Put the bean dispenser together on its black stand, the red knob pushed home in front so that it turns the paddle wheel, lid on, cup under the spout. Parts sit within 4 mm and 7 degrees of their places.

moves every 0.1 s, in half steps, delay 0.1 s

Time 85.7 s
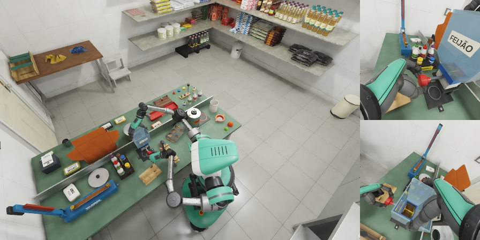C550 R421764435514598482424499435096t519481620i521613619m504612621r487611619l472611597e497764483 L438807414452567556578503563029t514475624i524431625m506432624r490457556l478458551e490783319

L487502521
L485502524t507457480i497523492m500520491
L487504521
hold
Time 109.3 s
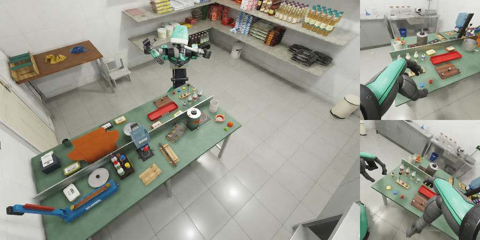C550 R441742665517597515570499428096t515472614i521621615m504621616r487621612l472617593e400749735 L491771687450580467443498582047t515484624i524422625m507422625r490460566l479461560e581759730

B496492500
hold
B500498500
B502497500
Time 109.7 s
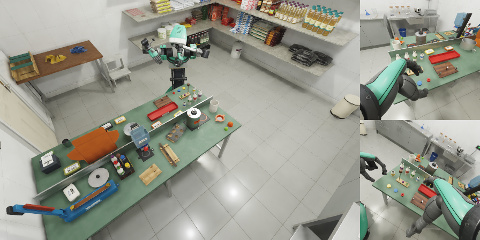C550 R437742666517597515570499428096t515472614i521621615m504621616r487621612l472617593e396749736 L487771689450580467443498582047t515484624i524422625m507422625r490460566l479461560e577759731

B504494500
B507490500
B509485500
B511482500
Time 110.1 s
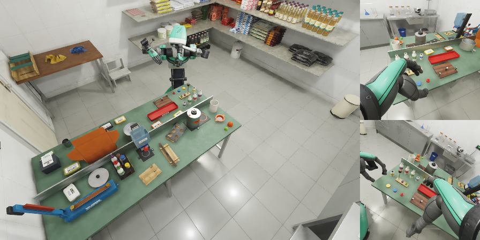C550 R436742664517597515570499428096t515472614i521621615m504621616r487621612l472617593e394749735 L486771687450580467443498582047t515484624i524422625m507422625r490460566l479461560e575759730

B513479500
B515476500
B518472500
B520469499
